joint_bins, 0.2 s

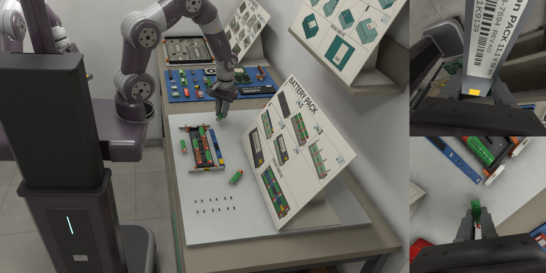R joints 61 13 38 101 0 29 -32, 225 -485 59, 0 1 -100, 49 87 1, 17. L joints 2 31 25 80 22 55 -132, 472 131 87, -15 -31 -94, 90 -43 0, 59. Torso joints 692. Base. Camera -861 -362 781, 79 -4 -61, -3 -100 4

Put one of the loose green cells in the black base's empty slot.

129 116 128 139 127 130 173 33 128 128 128 128 128 128 128 132 128 128 128 128
